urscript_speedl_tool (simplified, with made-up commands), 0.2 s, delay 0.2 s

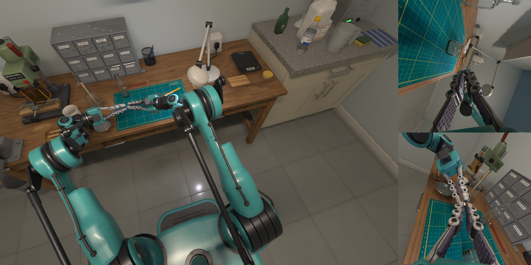R -358 745 613, -95 28 14, 3 -38 92, 6. L -409 751 606, 81 18 56, -17 -84 52, 7. Camera 865, 0 86 51, 100 0 0

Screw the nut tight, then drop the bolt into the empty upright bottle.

right: speedl(in_tool([0.000, 0.000, 0.000, 0.00, 0.01, 2.00]), a=5)
right: rq_move(255)
left: speedl(in_tool([0.000, 0.000, 0.000, 0.00, 0.00, 0.00]), a=5)
left: rq_move(254)
